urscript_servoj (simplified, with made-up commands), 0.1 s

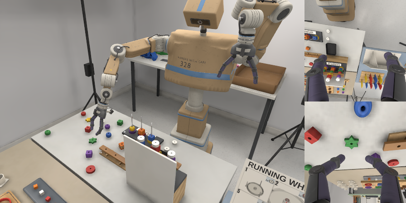R joints 87 37 -122 65 -43 -10 54, 555 -435 882, 40 -17 -90, 38 92 -1, 45, tips 0 -31 146, 0 31 147. L joints 157 15 -136 87 -78 61 53, 376 250 1284, 3 0 -100, -1 100 0, 126, tips 0 75 146, 0 -74 147. Torso joints 576. Base. Camera 1281 289 1630, -78 -38 -49, -44 90 1
right: servoj([1.5264, 0.6493, -2.1328, 1.1289, -0.7507, -0.1676, 0.9484])
right: rq_move(163)
right: set_thumb([0.000, -0.031, 0.146])
right: set_index([0.000, 0.031, 0.147])
left: servoj([2.7338, 0.2599, -2.3685, 1.5189, -1.3534, 1.0720, 0.9234])
left: rq_move(0)
left: set_thumb([0.000, 0.075, 0.146])
left: set_index([0.000, -0.074, 0.147])
set_torso([0.576])
set_base([0.000, 0.000, 0.0000])

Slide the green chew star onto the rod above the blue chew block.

right: servoj([1.4447, 0.6253, -2.1303, 0.9930, -0.6740, -0.1243, 0.8838])
right: rq_move(162)
right: set_thumb([0.000, -0.032, 0.146])
right: set_index([0.000, 0.031, 0.146])
left: servoj([2.7382, 0.2539, -2.3753, 1.5116, -1.3568, 1.0812, 0.9140])
set_torso([0.574])
set_base([0.000, 0.000, -0.0002])
